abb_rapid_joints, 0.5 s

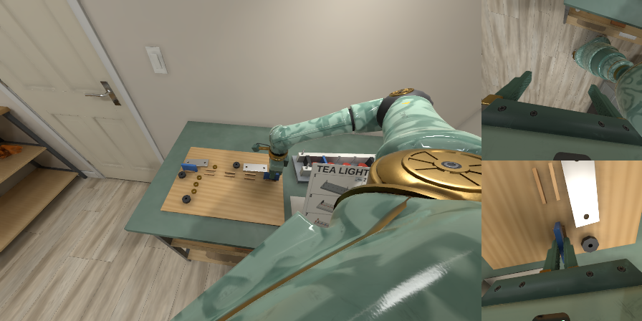R joints 71 75 -103 108 91 -70 13, 347 -405 904, 0 0 -100, 71 -70 0, 9. L joints 108 68 -87 127 148 -124 59, 344 290 1196, 0 0 -100, -70 -72 0, 110. Torso joints 430. Base. Head -37 49. Camera 100 -47 1465, 53 -40 -75, -60 -80 0
T_ROB_R: MoveAbsJ [71.2,75.3,-102.7,108.3,91.5,-70.2,12.6], vmax, fine, tool0;
T_ROB_R: g_MoveTo 8.9;
T_ROB_L: MoveAbsJ [108.2,68.4,-87.3,126.9,147.7,-123.8,58.7], vmax, fine, tool0;
T_ROB_L: g_MoveTo 110.0;
Set_torso [430.5];
Set_base [0.0,0.0,0.0];
Set_head [-37.1,48.6];

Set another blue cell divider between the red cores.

T_ROB_R: MoveAbsJ [80.0,83.0,-96.6,117.6,104.1,-86.5,16.8], vmax, fine, tool0;
T_ROB_R: g_MoveTo 0.0;
